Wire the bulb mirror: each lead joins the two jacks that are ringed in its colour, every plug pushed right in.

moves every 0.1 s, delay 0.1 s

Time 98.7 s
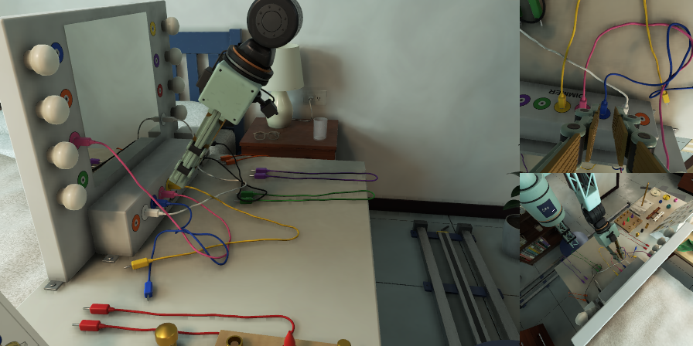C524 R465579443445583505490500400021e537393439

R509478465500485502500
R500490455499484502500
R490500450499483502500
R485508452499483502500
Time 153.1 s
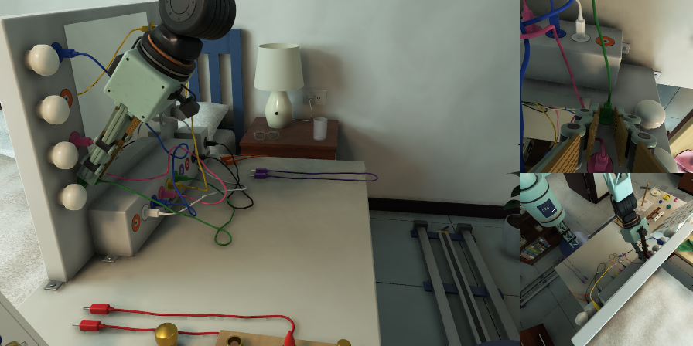C524 R428571426438578512482501402021e533401423

R532485494
R541489493
R547494493
R551500494500500500500
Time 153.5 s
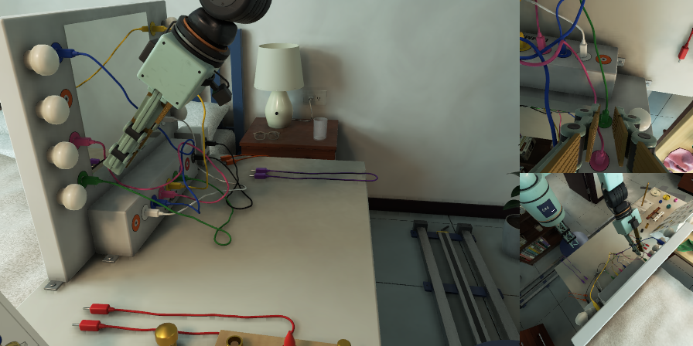C524 R444567423437577511483500402021e539392420

R554504494500500501500
R555506494
R555507494501499500500
R555507499501499501500
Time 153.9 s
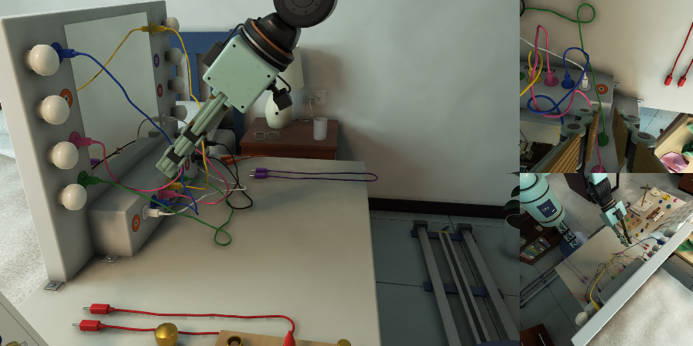C524 R468569421435575511484500401021e542389415

R554508506501499502500
R551508516501499502500
R547509526501499502500
R539509537500499502500
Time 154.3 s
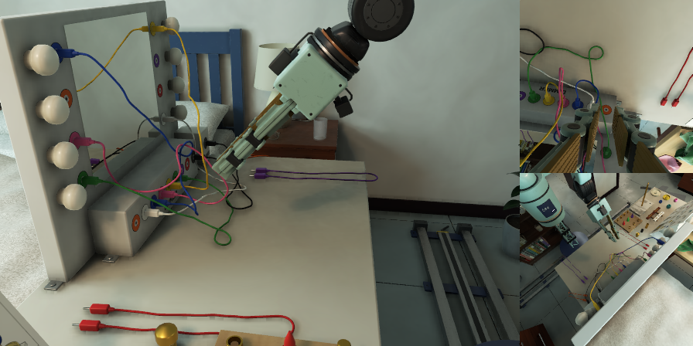C524 R490571427432572510486500401021e539392417

R530510545500499502500
R522509551501499502500
R516509553501499502500
R511508553500499502500
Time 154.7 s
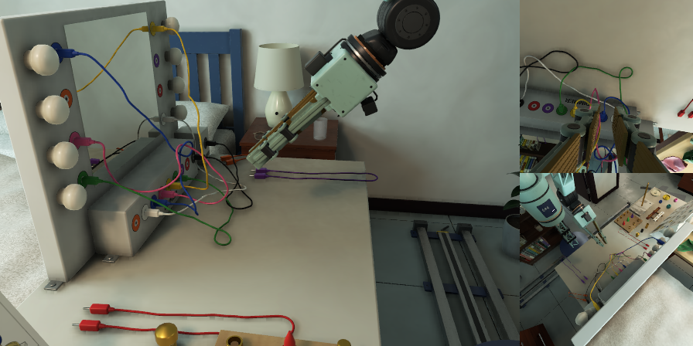C524 R501575451429570509488500401021e532401440

R510508553500499502500
R510506553500499503500
R510506552
R510507552500499502500
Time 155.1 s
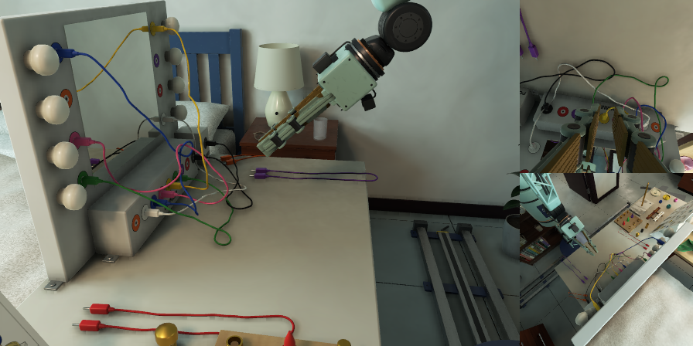C524 R505578471427568508489500401021e532408472

R510507551501499502500
R509510552500499502500
R508513552500499502500
R507517549500499502500
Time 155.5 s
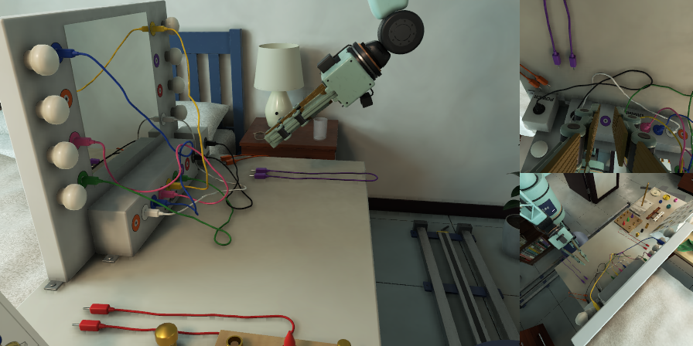C524 R509582494425566507491500400021e540414503

R505521543500499502500
R503518533
R502512521
R501506509
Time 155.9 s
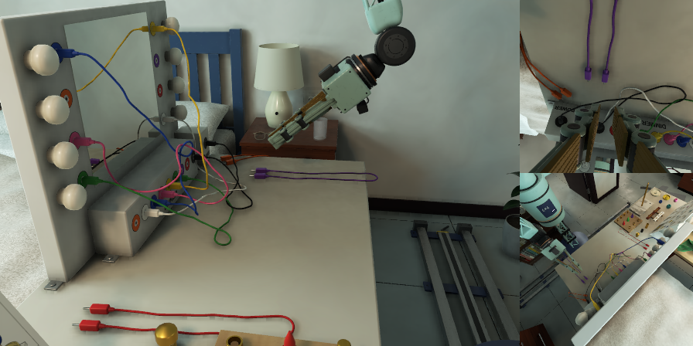C524 R511590508423564506492500400021e547423522

hold
hold
hold
R500500500
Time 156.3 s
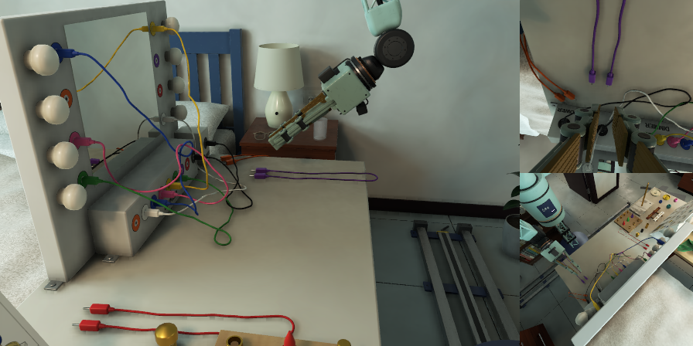C524 R511590509424564507492500400021e547423522

R499502500
R497506500
R493512501
R487521501
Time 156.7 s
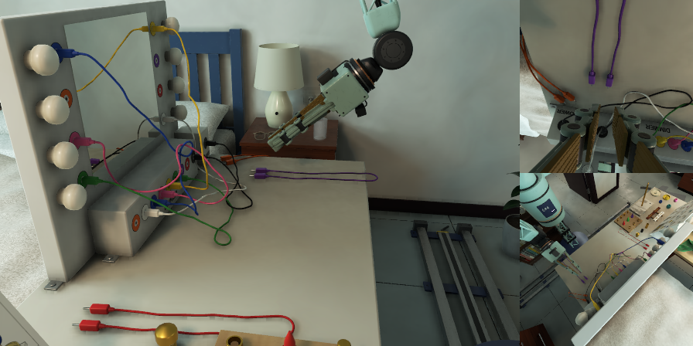C524 R509593509424564507492500400021e545426522

R483527502
R484528501
R489525501
R494522500
